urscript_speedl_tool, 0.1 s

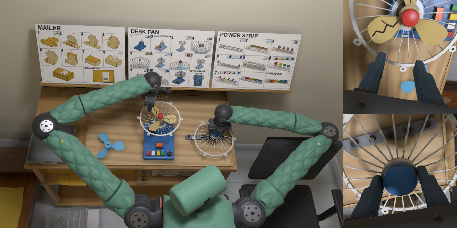R 355 1614 898, 0 100 0, 100 0 0, 49. L 0 1485 975, 0 100 0, -14 0 -99, 40. Camera 1762, 6 85 53, 100 -7 0

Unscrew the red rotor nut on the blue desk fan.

speedl(in_tool([0.000, 0.001, 0.000, 0.00, 0.00, 0.00]), a=5) # right
rq_move(163) # right
speedl(in_tool([0.148, -0.004, 0.059, -0.08, 0.01, 0.60]), a=5) # left
rq_move(162) # left
